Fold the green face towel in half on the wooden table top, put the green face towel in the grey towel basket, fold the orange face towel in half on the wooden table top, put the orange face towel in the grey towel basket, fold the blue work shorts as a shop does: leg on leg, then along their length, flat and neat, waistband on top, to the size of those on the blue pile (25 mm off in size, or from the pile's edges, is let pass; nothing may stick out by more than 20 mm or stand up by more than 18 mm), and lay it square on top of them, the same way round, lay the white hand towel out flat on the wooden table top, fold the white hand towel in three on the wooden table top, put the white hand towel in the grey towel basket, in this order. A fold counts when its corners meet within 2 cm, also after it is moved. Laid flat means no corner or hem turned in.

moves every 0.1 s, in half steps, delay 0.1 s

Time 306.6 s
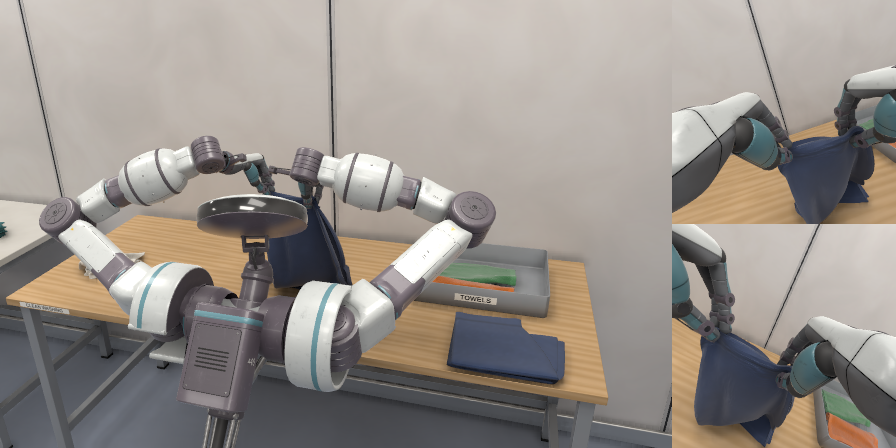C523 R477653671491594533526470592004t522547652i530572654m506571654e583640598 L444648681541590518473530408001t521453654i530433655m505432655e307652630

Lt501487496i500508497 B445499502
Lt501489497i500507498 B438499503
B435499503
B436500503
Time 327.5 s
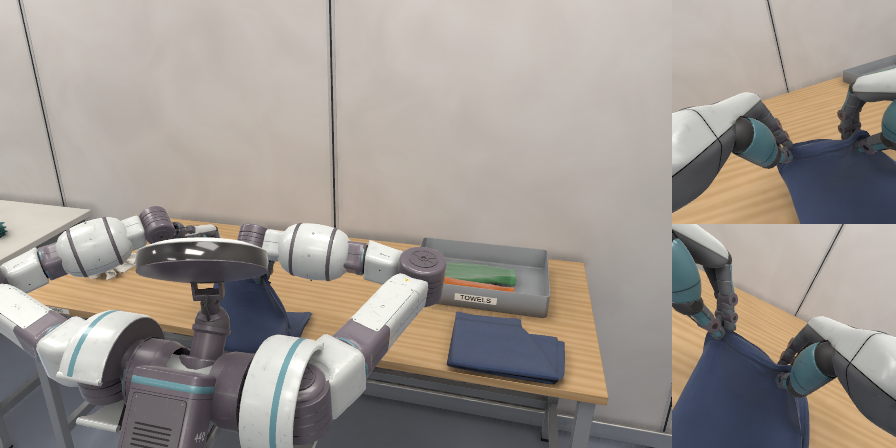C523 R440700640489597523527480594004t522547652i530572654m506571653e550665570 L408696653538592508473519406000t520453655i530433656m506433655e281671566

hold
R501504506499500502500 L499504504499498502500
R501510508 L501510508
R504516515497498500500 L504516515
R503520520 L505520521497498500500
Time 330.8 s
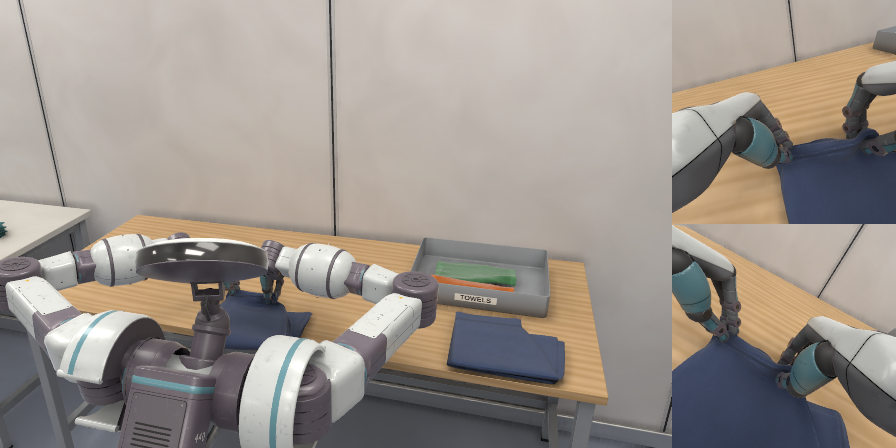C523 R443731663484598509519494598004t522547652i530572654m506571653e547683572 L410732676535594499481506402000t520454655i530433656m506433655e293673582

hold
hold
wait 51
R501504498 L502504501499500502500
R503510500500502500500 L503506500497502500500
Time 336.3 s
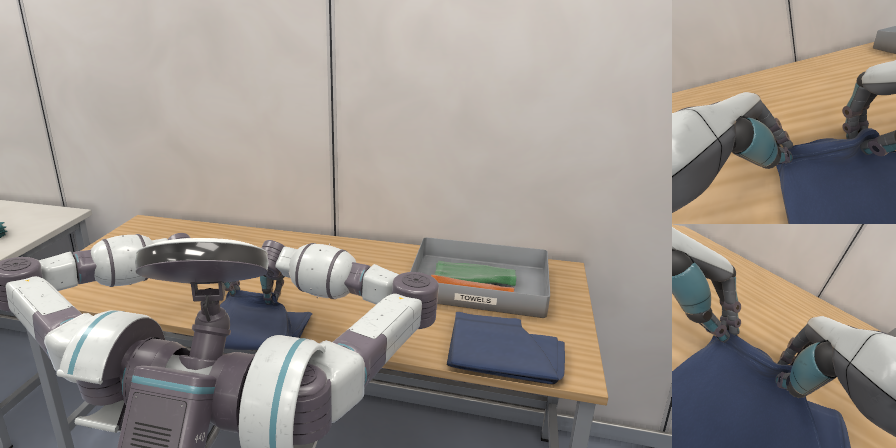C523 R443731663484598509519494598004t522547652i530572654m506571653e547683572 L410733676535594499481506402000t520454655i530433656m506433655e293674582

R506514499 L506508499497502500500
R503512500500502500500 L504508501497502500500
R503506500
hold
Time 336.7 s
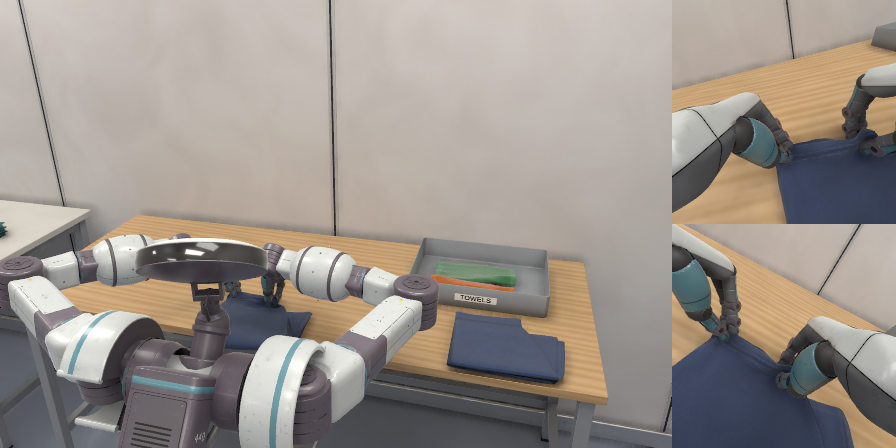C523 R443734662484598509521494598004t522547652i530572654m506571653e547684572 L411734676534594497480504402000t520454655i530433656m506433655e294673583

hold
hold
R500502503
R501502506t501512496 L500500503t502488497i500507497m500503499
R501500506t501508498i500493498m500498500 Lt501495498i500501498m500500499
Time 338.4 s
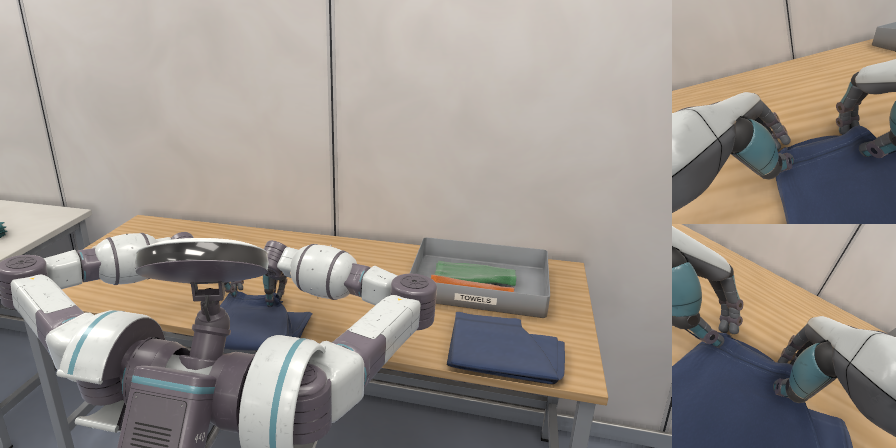C523 R444734667484598509521494598027t521535653i530582655m506581655e546684573 L412734678534594496480504402019t522462652i530423654m506423654e295673584

R502500504t500499500i500501500m500501500 Lt500502501i500497500m500497500
R502500507t500496500i500504500m500504500 L502500504t500504501i500495500m500495500
R502500507t500499500i500501500m500501500 Lt500501500i500498500m500498500
R501500506t500496500i500503500m500504500 L500500503t500504500i500496500m500496500
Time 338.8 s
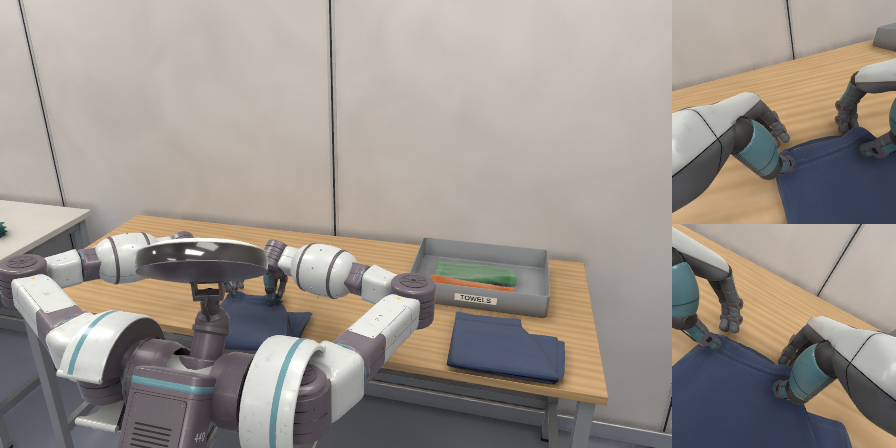C523 R445734668484598509521494598032t521532653i530584655m506584655e546684573 L412734679534594497480504402028t521466653i530418654m506418654e296673585

R501500506t500499500i500501500m500501500 L500500503t500501500i500499500m500499500
R500500507t500496500i500504500m500504500 Lt500504500i500496500m500496500
R501500508t500499500i500501500m500500499 L502500504t500501500i500499500m500499500
R502500507t500496500i500504500m500503500 Lt500505500i500496500m500496500
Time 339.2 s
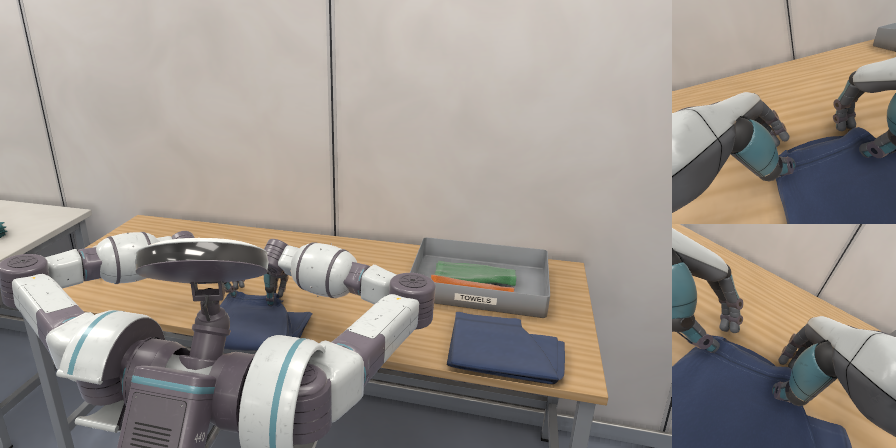C523 R445734669484598509521494598036t521530653i530586655m506587655e545684573 L412734679534594496480504402032t521468653i530415654m506415654e296673585

R502500507t500494500i500506500m500506500 L500500503i500497500m500497500
Rt500491500i500509500m500510500
Rt500489500i500511500m500511500
Rt500489500i500510500m500510500
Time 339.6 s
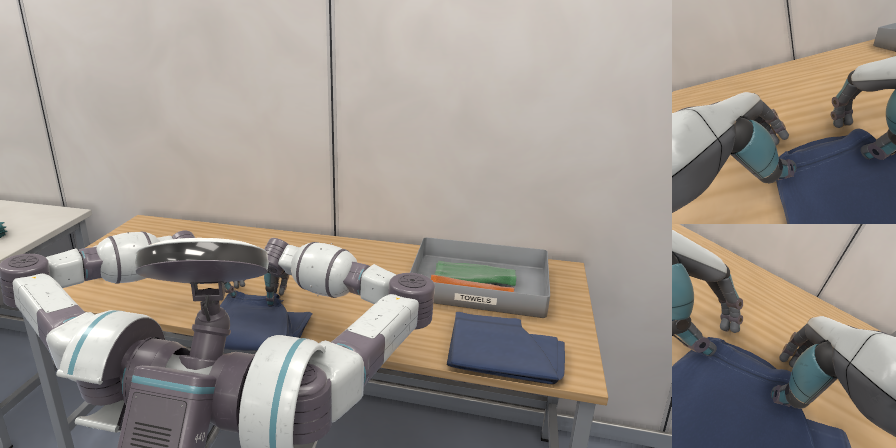C523 R445734671484598509521494598052t521522653i530594655m506595654e545684574 L412734680534594496480504402041t521473653i530411655m506411655e296673585

hold
hold
R500490500 L500490500i500499500m500499500
R500474500 L498478499
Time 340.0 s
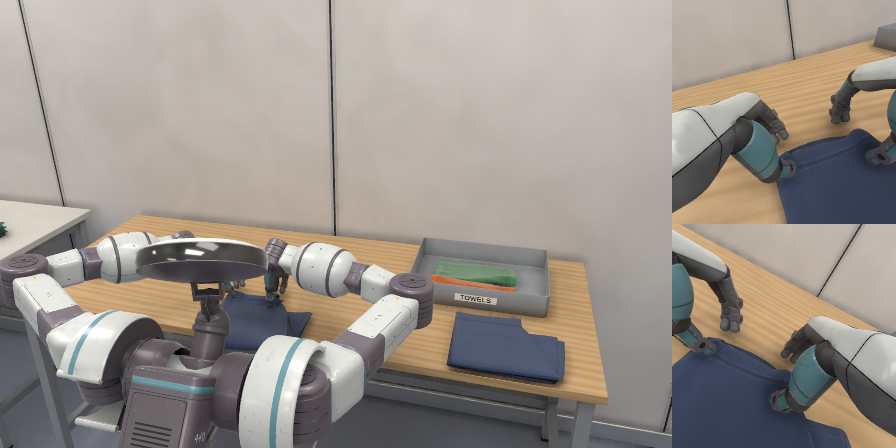C523 R445733671484598509521494598069t521513653i530602655m506602654e545684574 L412734680534594496480504402041t521473653i530411655m506411655e296673585

R503456500 L496462495t500502500i500498500m500498500
R507444498t500501500i500499500m500499500e503466500 L493450492t500501500i500499500m500499500
R511444495502502497500e504462498 L490446490503500502500t500502500i500499500m500499500
R511448491505502494500t500502500e508466496 L488452489508500506500t500501500e487492483
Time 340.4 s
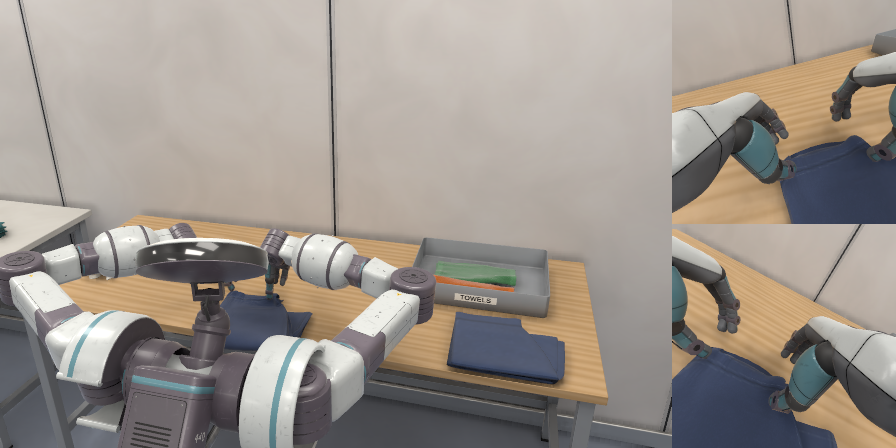C523 R446724670484598509521494598069t521513653i530602655m506602654e545680574 L411725679534594497480504402044t521474653i530410655m506410655e295670584

R515456486508500493500e514472491 L487458488512500507500t500502500i500499500m500499500
R523458479510502493500t501506500i500497500m500498500e525474483 L485462487514500508500t500501500
R530462472510502493500t500502500i500498500e531478478 L482460487514500508500t500502500i500498500m500498500
R538464466509502491500m500499500e533474475 L478462486514500508500t501500500i500499500m500499500
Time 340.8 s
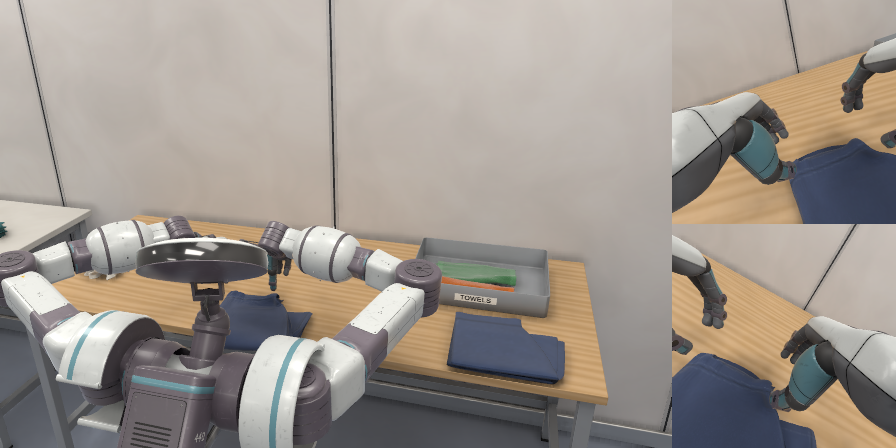C523 R450715667489598516522487597064t521517653i530600655m506601654e549674572 L408717677529596505479512403046t521475653i530409655m506409655e292669581

R543468457509502491500t500505500i500496500m500497500 L475468487514498508500t500502500i500498500m500498500
R549472454509502491500t500501500i500498500m500498500 L473472486515498511500t500501500i500499500m500499500
R550478452509502491500t500503500i500496500m500495500 L475476487513500509500t500502500i500498500m500498500
R547484455508502493500t500504500i500497500m500498500e543490462 L477482488512500507500i500499500
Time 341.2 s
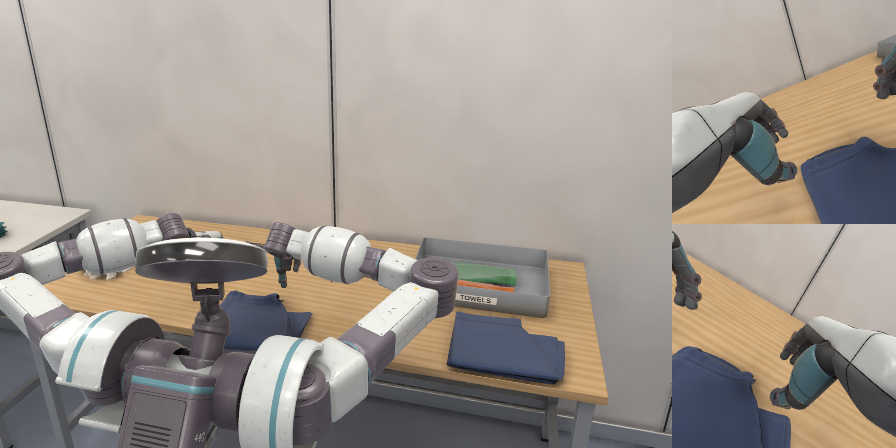C523 R460708659495597523522479595058t521520653i530598655m506598655e557670565 L402710674523596516479521404049t521477653i530407655m506407655e288667576

R540492462505500494500t500499500i500499500m500499500e538492466 L479490492508500506500
R530496472504500495500t500501500i500498500m500498500e527490473 L483494493506500505500
R517498483t500504499i500496499e517494483 L491496496
Rt500500499i500499500m500499500e504496495
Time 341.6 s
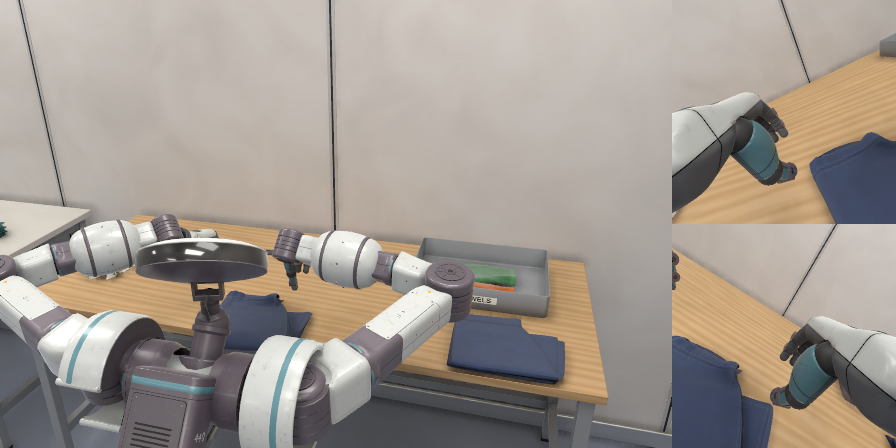C523 R468706652499596527522473594055t521521653i530595655m506596654e565668558 L398707673519596522478526406051t521478653i530406655m506406655e285668572

Rt500501500m500499500
Rt500498500
Ri500499500
R493500502t500502500i500498500
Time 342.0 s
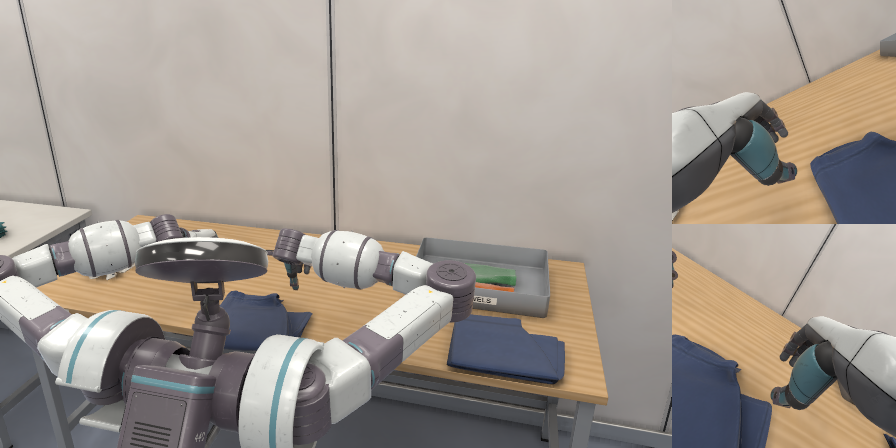C523 R468706651499596527522474594052t521522653i530594655m506594654e566668557 L398708672519596522478526406051t521478653i530406655m506406655e285668572

R482502504497500500500t500500501i500499500
R467508508494500501500t500503500i500498500m500497500
R456512510493500500500t500504500i500497500m500498500
R452516512493500500500t500501500i500499500m500499500
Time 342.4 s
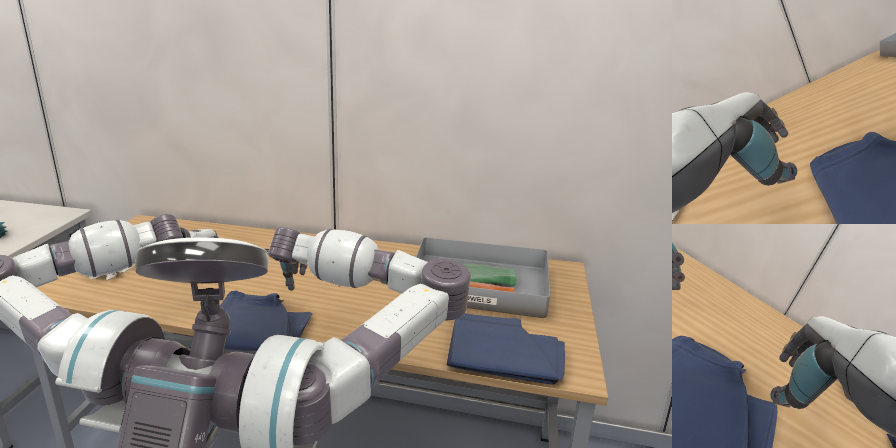C523 R463707652498597525522476595049t521523653i530592655m506593654e563668560 L398707672519596522478526406051t521478653i530406655m506406655e285668572

R453518510493500500500t500503500i500497500m500498500e461498533
R457520508492500501500t500499500i500499500m500499500
R461522509492500501500t500504499i500496499
R463524510493500500500t500501500i500498500m500498500
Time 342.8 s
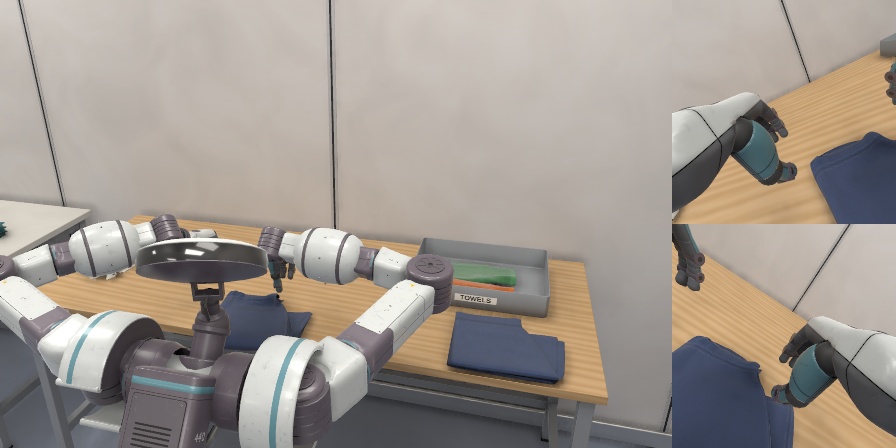C523 R454711654498598519522482596045t522525653i530590655m506591654e555668567 L398708672519596522478526406051t521478653i530406655m506406655e285668572

R466526510493500500500t500504500i500495500m500495500
R470526508493502500500t500503500
R474528506492500501500t500504500i500495500m500495500e471506519
R478528506492500501500t500504500i500496500m500495500
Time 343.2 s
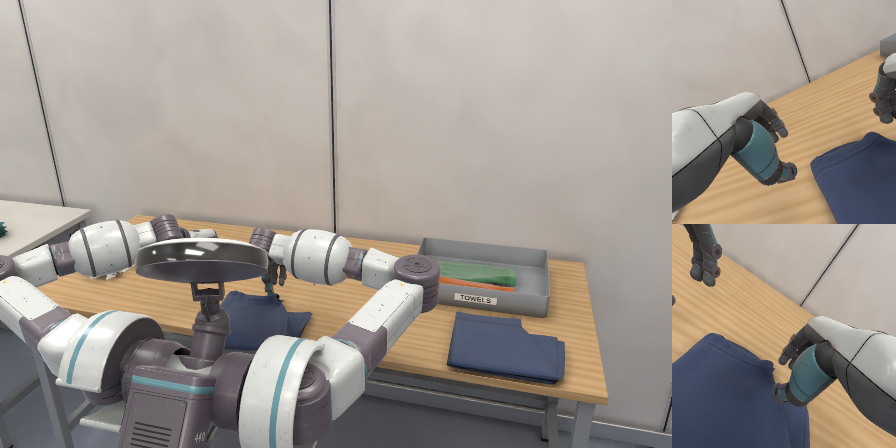C523 R447717655498599513523488597037t522529653i530585655m506587654e548671572 L398707672519596522478526406051t521478653i530406655m506406655e285668572

R481530506493500500500i500496500m500495500
R485534507493500500500t500503500i500496500m500495500
R486536505494500498500t500504500i500496500m500495500
R489538505494500498500i500496500m500495500
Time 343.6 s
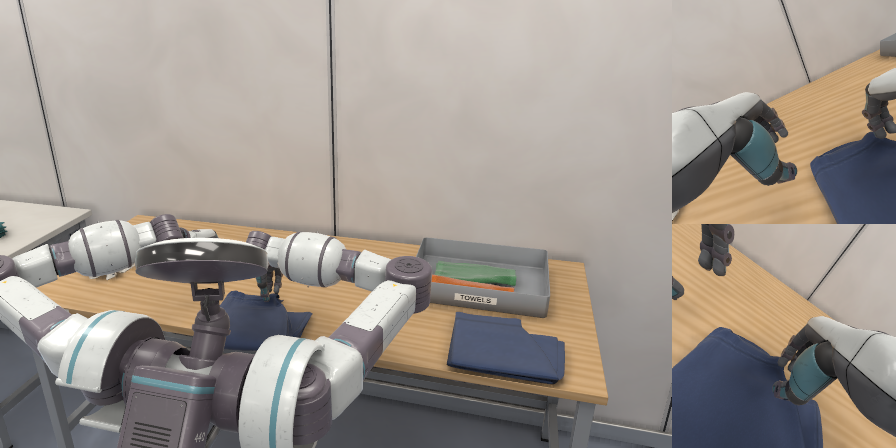C523 R443723657498600507522493597028t522532653i530580655m506581654e543673575 L398707672519596522478526406051t521478653i530406655m506406655e285668572

R491540506495500496500t499504500i500496500m500496500e483512510
R494540505497500498500t499504500e487510508
R496536502496500499500t500504500
R500530500t500501500i500498500
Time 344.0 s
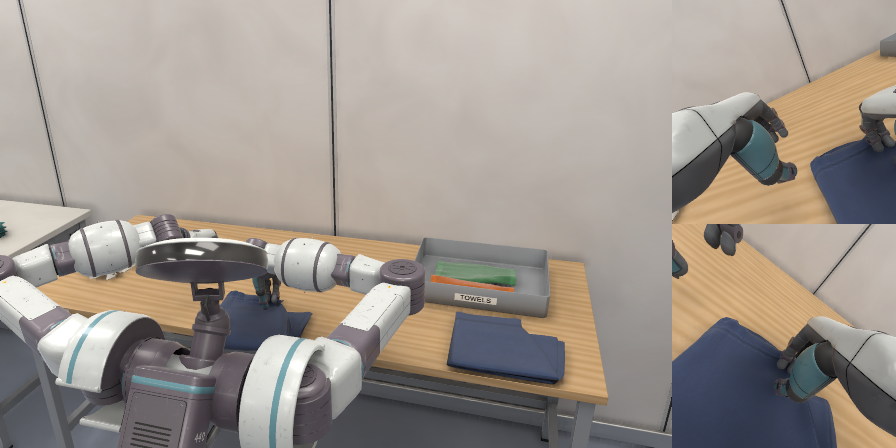C523 R441732657500600504522496597018t521537653i530576655m506576654e540676577 L398708672519596522478526406051t521478653i530406655m506406655e285668572

R500520503497500500500t501505499i500495499m500497500
Rt501509498i500492498m500496499
R500504500m500496499
Rt500506499i500497499
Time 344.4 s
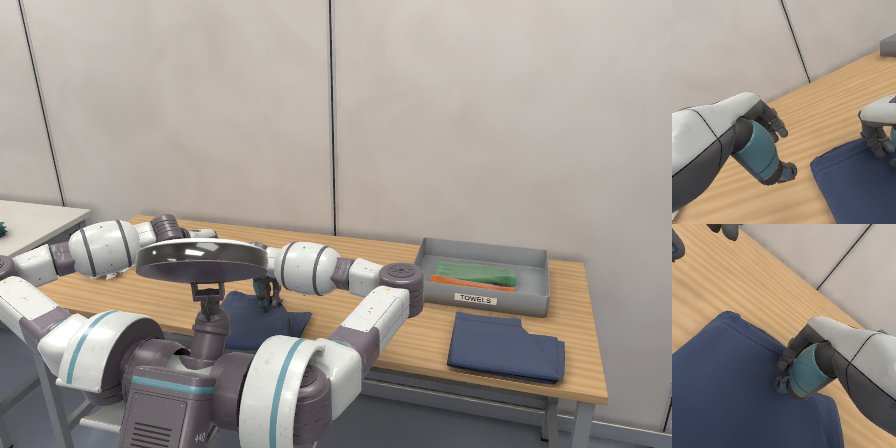C523 R441735658500600502522498597008t522543652i530570653m506573654e539679577 L398707672519596522478526406051t521478653i530406655m506406655e285668572

R502502501t500501500
Rt500499500i500501501
Rt500498500i500502501
R502502504t499497501i500505501m500503501
R502502507t499495501i500508501m500505501
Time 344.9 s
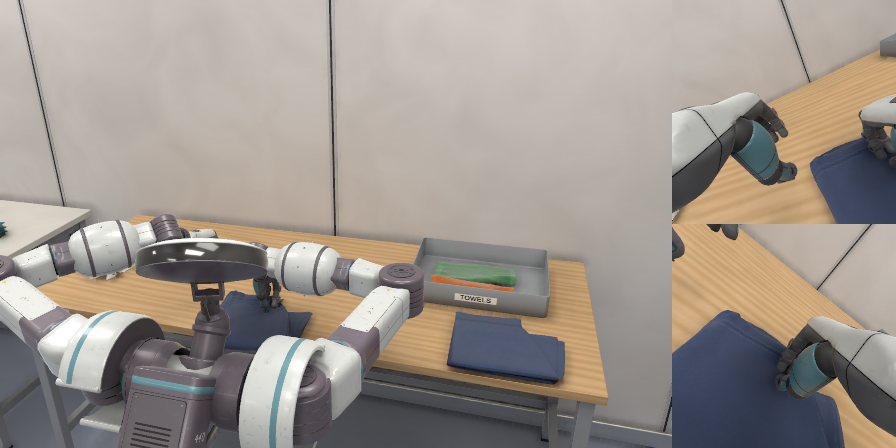C523 R441735658500600502522498597007t522544652i530569654m506572654e539679577 L398707672519596522478526406051t521478653i530406655m506406655e285668572

R501502508t499492501i500511501m500509501
R501502508t499496501i500505501m500505501
R502502507497500500500t499493500i500506500m500507500
R501502506t499496500i500502500m500504500
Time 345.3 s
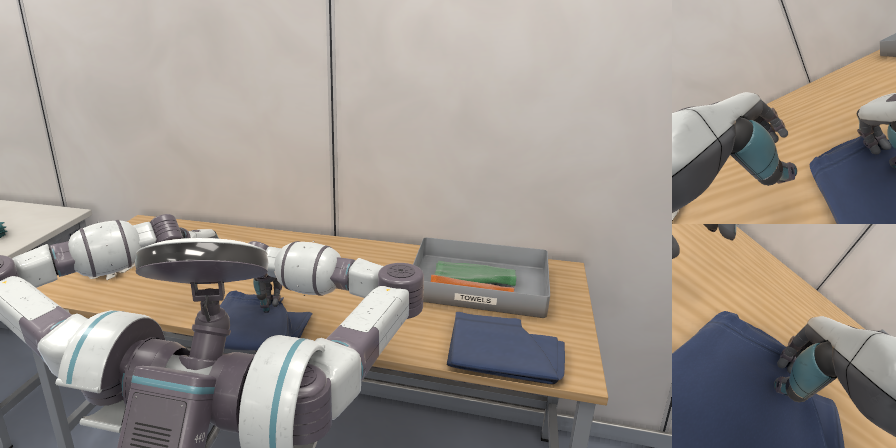C523 R442735659500600502522498597019t522539653i530578655m506577654e539679577 L398707672519596522478526406051t521478653i530406655m506406655e285668572

R501504506t499493500i500506500m500507500
R502504507t499496500i500503500m500503500
R502502507t500493500i500507500m500506500
R502502507t500493501
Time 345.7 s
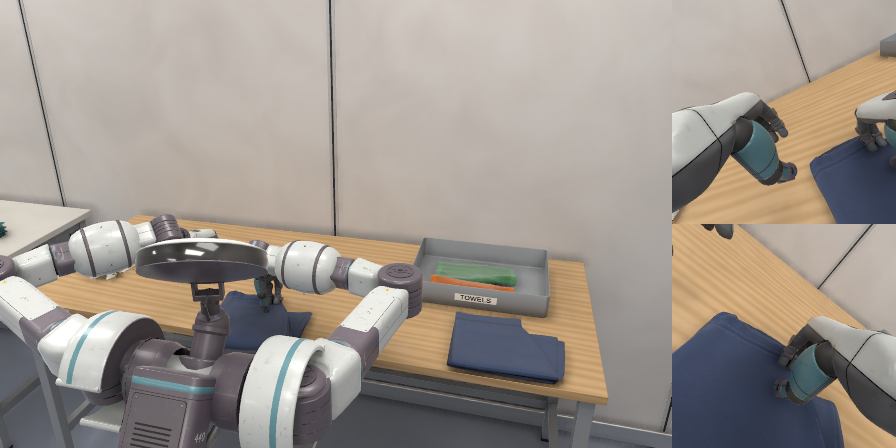C523 R442735660500600501522499597029t521534653i530582654m506584654e538679578 L398707672519596522478526406051t521478653i530406655m506406655e285668572

R502502507t500490500i500509500m500509500
R502502507t500492501m500506501
R502504507499500502500t499490500i500509500m500508500
R501504506
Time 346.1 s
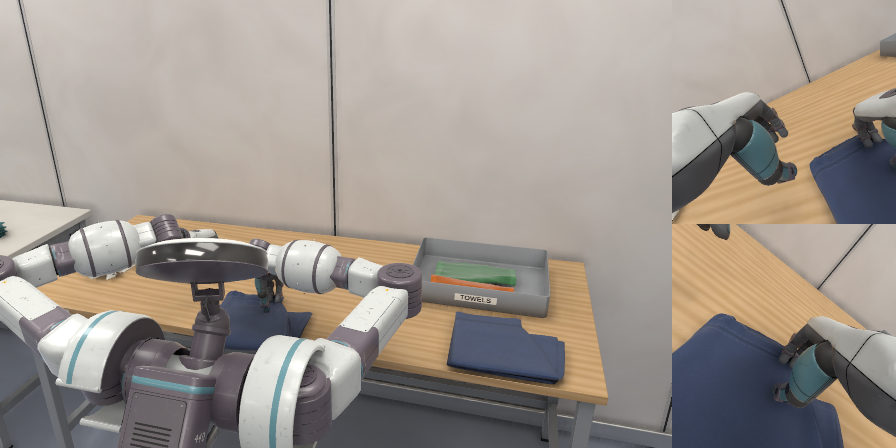C523 R442735661500600501522499597043t522527653i530589654m506590654e538679578 L398707672519596522478526406051t521478653i530406655m506406655e285668572

R502504507t499489500i500510500m500509500
R502504507498500499500m500506501
R502504507t500487500i500510500m500509501
R501504506t500487500i500510500m500509501
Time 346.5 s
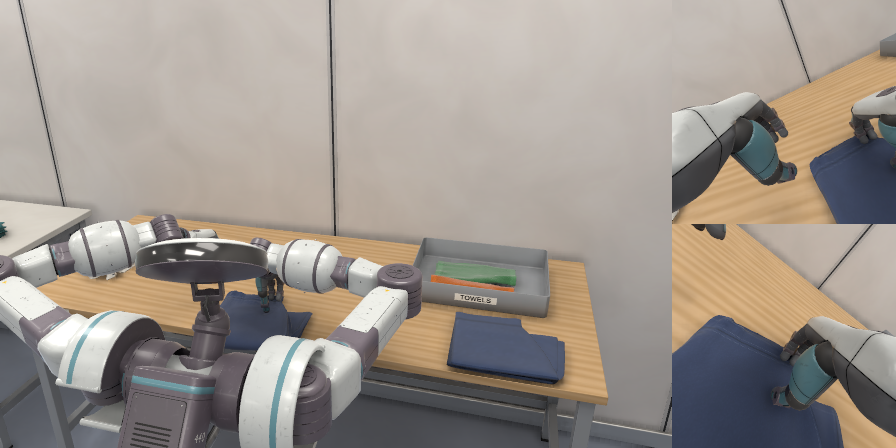C523 R443735663499600500522500597055t521521653i530597654m506597654e538680578 L398707672519596522478526406051t521478653i530406655m506406655e285668572

Rt500489500m500509501
Rt500493500
Rt500505500i500498500m500499500
Rt501515500i500492501m500495500
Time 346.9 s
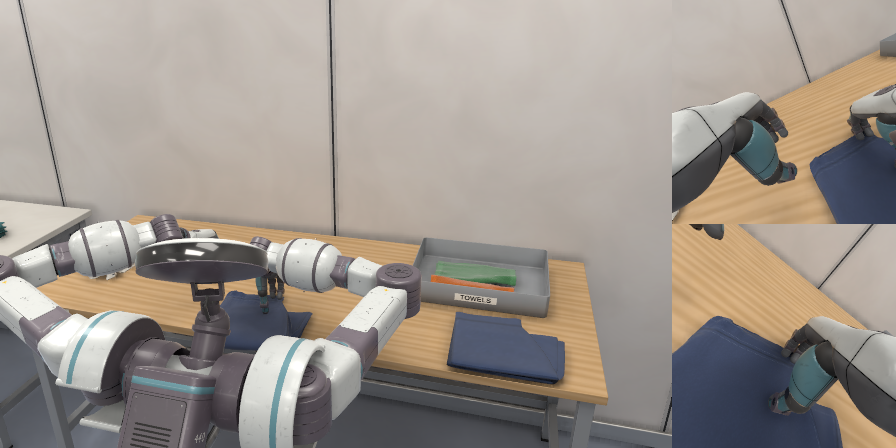C523 R443735663500600499523501597074t521510653i530605654m506603654e537680578 L398707672519596522478526406051t521478653i530406655m506406655e285668572

Rt501521499i500487500m500493499
R500506500497500500500t501521498i500488499m500493499
R500508500494500501500i500491499m500494499e496496502
R500508500493500502500t500506499m500495500
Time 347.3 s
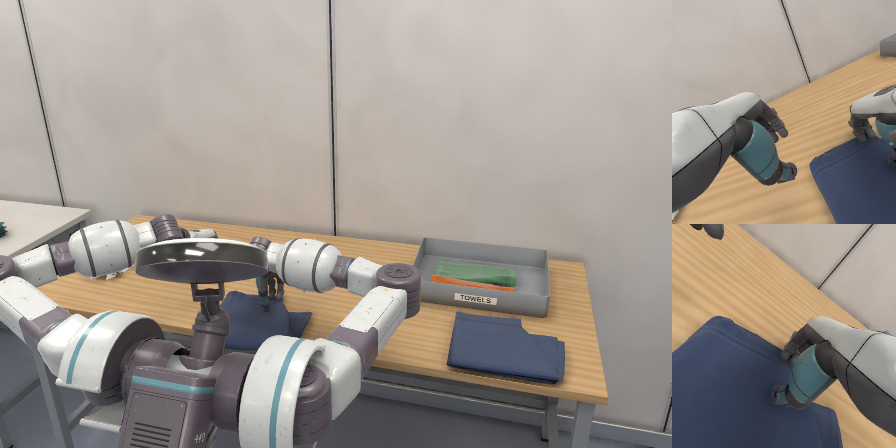C523 R443735663500600499523501597053t522524653i530597654m506598654e537680578 L398707672519596522478526406051t521478653i530406655m506406655e285668572

R500508500494500501500t500500501
Rt500498501i500498501m500498501
R498508499497500500500t500498501m500498501
hold
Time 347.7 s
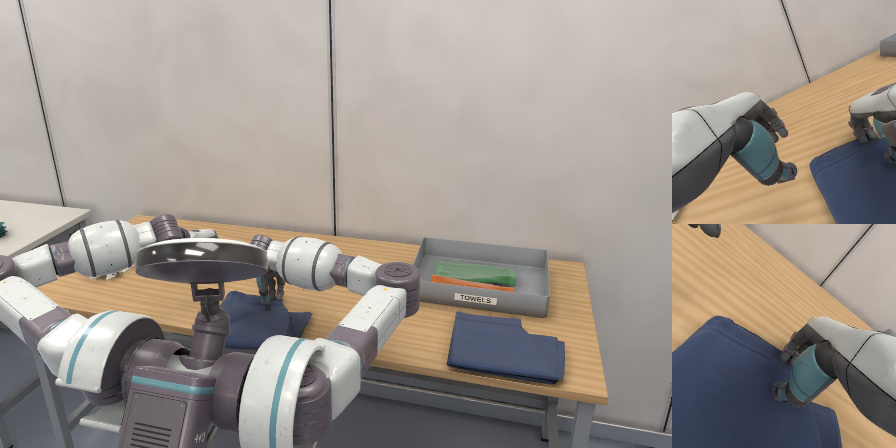C523 R443735664499600496523504597042t522530652i530592654m506593653e537679578 L398707672519596522478526406051t521478653i530406655m506406655e285668572

hold
Rm500498500
Rt500499500
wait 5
R500496497500500500500
R501482496503500500500
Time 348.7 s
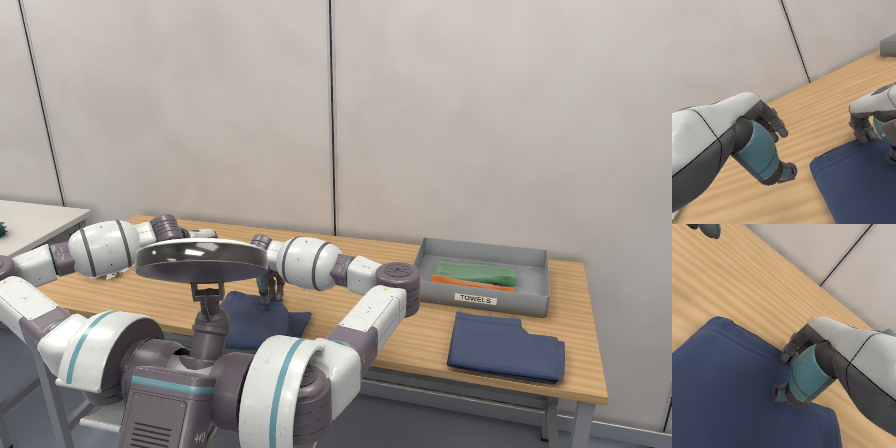C523 R443735664499600497523504597043t522528653i530592655m506591654e537679578 L398707672519596522478526406051t521478653i530406655m506406655e285668572

R503464492507500498500
R505452489512498497500
R509446484517498497500t500496500i500501500m500501500e522468487
R514450478518500499500t500493500i500504500m500505500 L500500500
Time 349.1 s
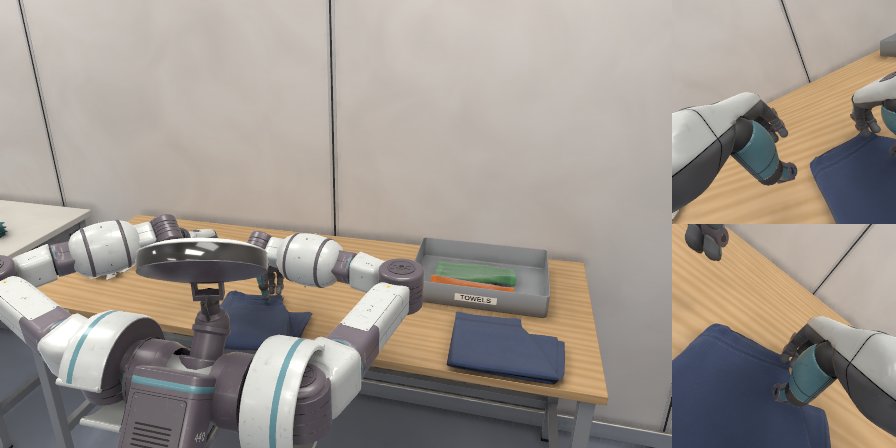C523 R444727662500600504522496597043t522528653i530591655m506590654e539676577 L398707672519596522478526406051t521478653i530406655m506406655e285668572

R517452473520500497500t500490500i500508500m500508500
R521460468518500496500t500492500m500508500
R524460463518500496500
R531462458517500497500e545480469
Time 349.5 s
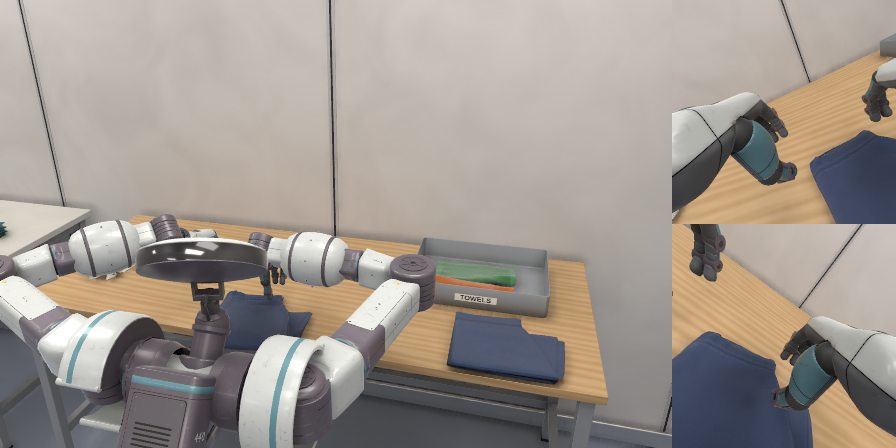C523 R448718657502598518522482596060t522518653i530598655m506598654e546671573 L398708673519596522478526406051t521478653i530406655m506406655e285668572

R535464452517500497500e552480463
R539468447517500497500e551484461
R538474448517500497500e548490461
R534480453514500498500e540496465
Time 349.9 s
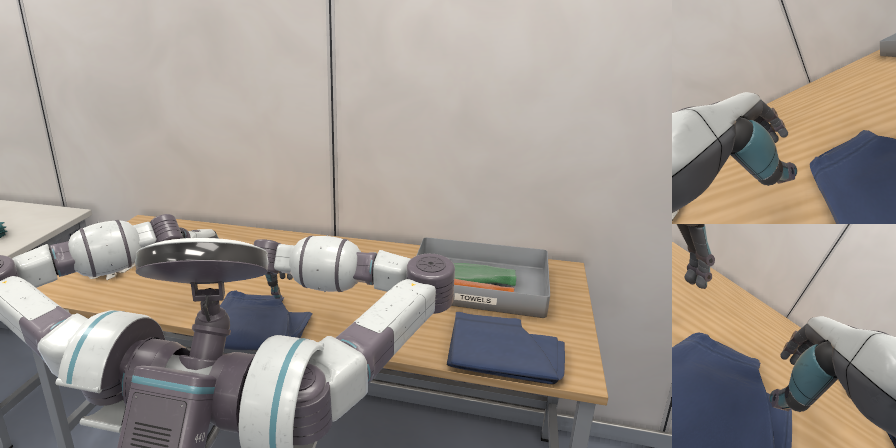C523 R455710647504595531521469593062t522517653i530599655m506600654e555668566 L398707673520596522478526406051t521478653i530406655m506406655e285668572

R527490463510500497500e533498472
R519494474506500499500e523496479
R509498487503500500500
R504498495
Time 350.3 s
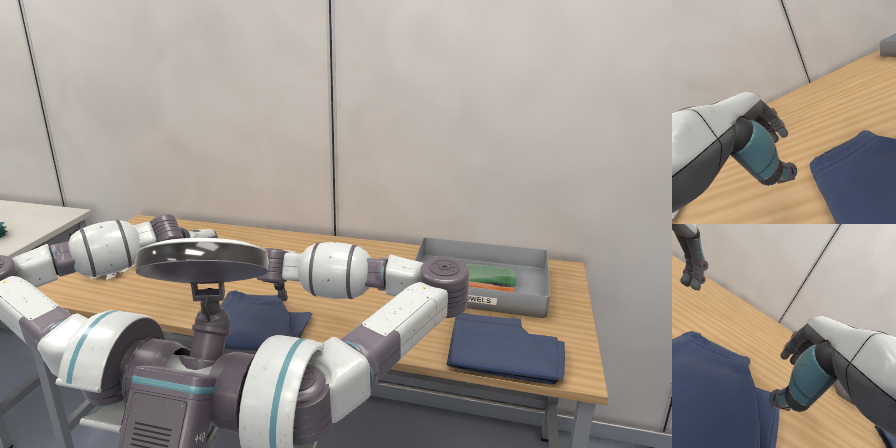C523 R460708640504593538521462590062t522517653i530599655m506600654e563667560 L398708672519596522478526406051t521478653i530406655m506406655e285668572

hold
hold
B499500500
B492501500
R500500500 B478503499
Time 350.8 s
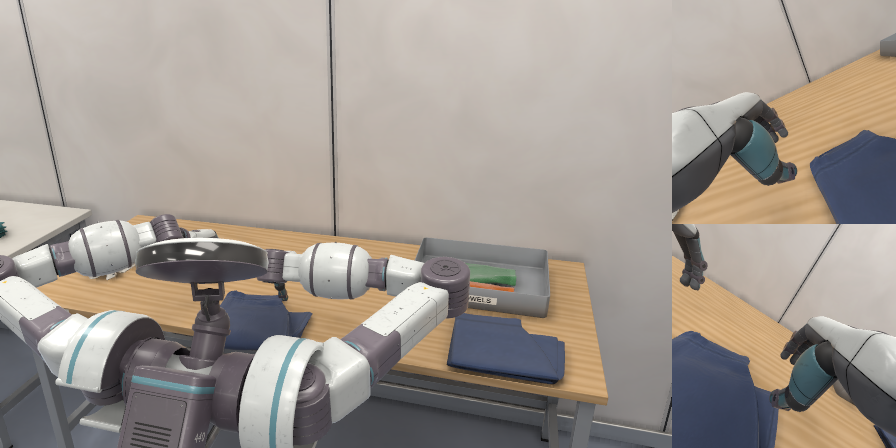C523 R461708640505593538521462590062t522517653i530599655m506600654e563667559 L398708672519596522478526406051t521478653i530406655m506406655e285668572

B462506498
B449507498
B443508498
B443508498
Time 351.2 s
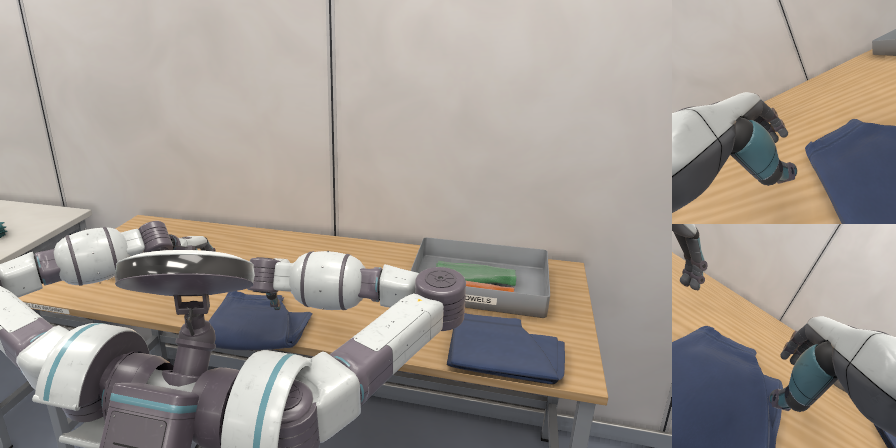C523 R455707625505593537521463590062t522517653i530599655m506600654e558667546 L392708657519596521478525406051t521478653i530406655m506406655e280668560

B450507497
B462506498
B477504499
hold
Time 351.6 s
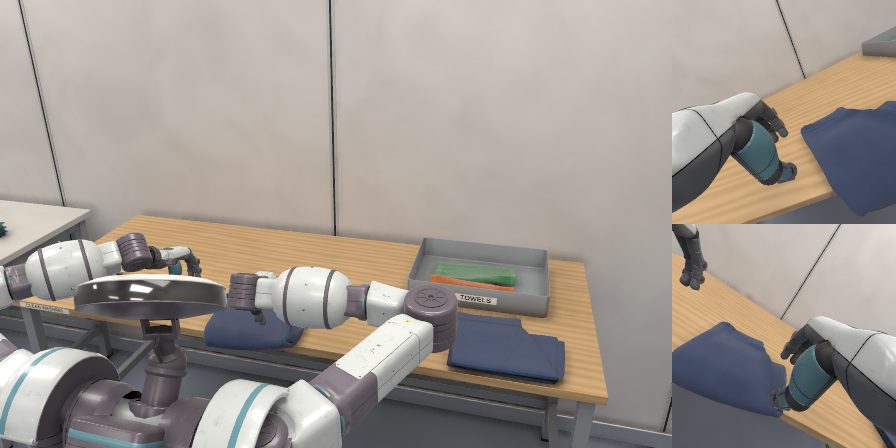C523 R448707606505592538522462590062t522517653i530599655m506600654e550667526 L385707639520596522477526406051t521478653i530406655m506406655e272668541

hold
hold
hold
hold
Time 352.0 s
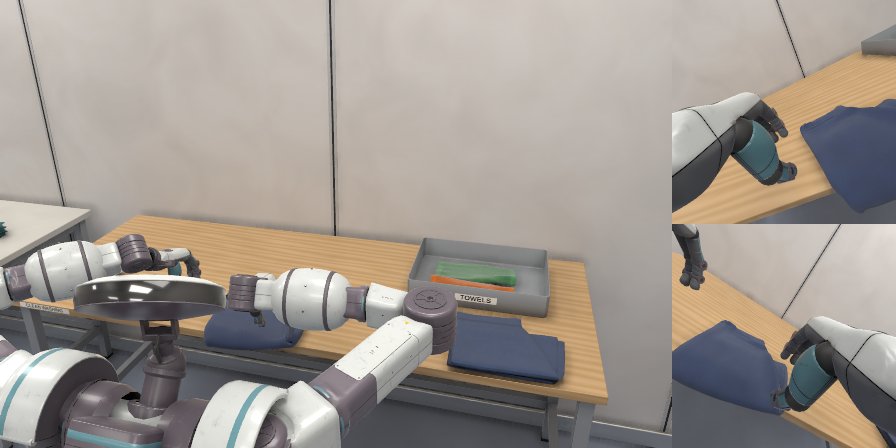C523 R448708606505593537522463590062t522517653i530599655m506600654e549667524 L386708640520596521477525406051t521478653i530406655m506406655e271668539

hold
hold
hold
hold
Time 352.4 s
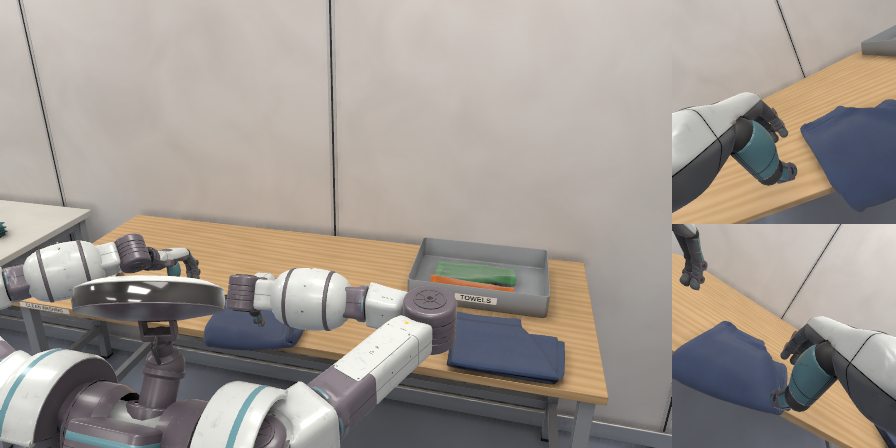C523 R448707606505593538522462590062t522517653i530599655m506600654e549667524 L385707639520596521477526406051t521478653i530406655m506406655e271668539

hold
R499500494506500499500 L505500486506500499500t500501500i500499500
R499502487510498500500 L511502471514498498500t500502500m500499500
R500508480516498499500 L516508455521498498500t500503500i500497500m500498500
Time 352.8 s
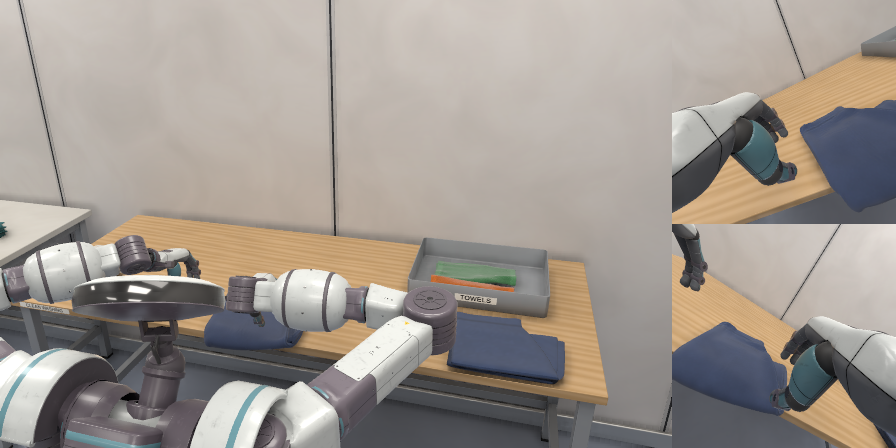C523 R447708605505592540522460589062t522517653i530599655m506600654e549667524 L386708637520595524477528407052t521478653i530406655m506406655e271668539

R502510477520496497500 L520512443525498496500t500502500i500499500m500499500
R500516476522496497500 L521518441528498496500t500503500i500497500m500497500
R501518478523496499500e510522490 L520522443529498494500t500501500i500499500m500499500
R501524478523496499500 L519526447529498494500t500504500i500496500m500496500
